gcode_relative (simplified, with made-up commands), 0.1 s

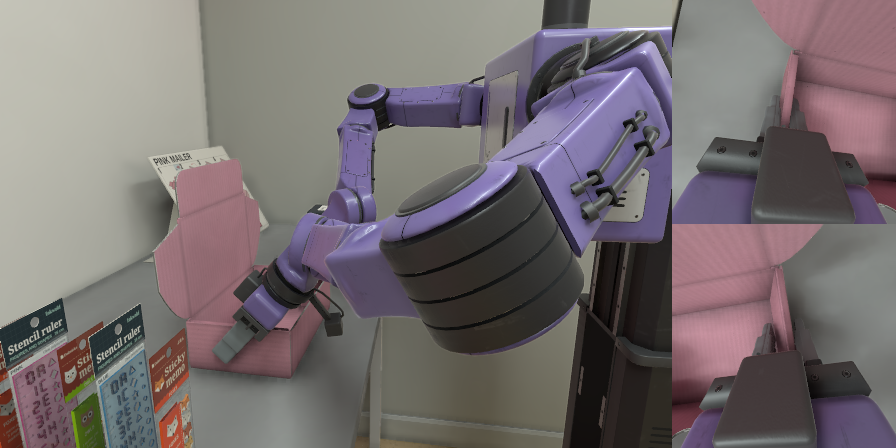R 484 -69 34, 63 -8 -77, -7 -100 5, 30. L 504 170 38, 67 -5 -75, -7 -100 0, 13. Base. Camera 267 735 358, 14 -96 -23, -99 -14 -1

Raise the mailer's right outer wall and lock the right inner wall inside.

T1 G91 G1 X-0.3 Y-0.8 Z-1.4 A-0.3 B0.0 C-0.1 S41.4
T2 G91 G1 X0.0 Y0.0 Z0.0 A0.0 B0.0 C0.0 S9.1
